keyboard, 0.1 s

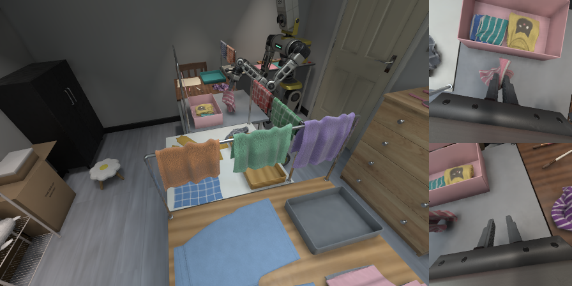R 113 646 1665, -63 77 -13, -20 0 98, 25. L 87 585 1384, -38 92 -7, -17 1 99, 10. Base. Camera 1583, -4 64 77, 100 6 0

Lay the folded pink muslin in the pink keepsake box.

L> x2 B -18 0 0.0
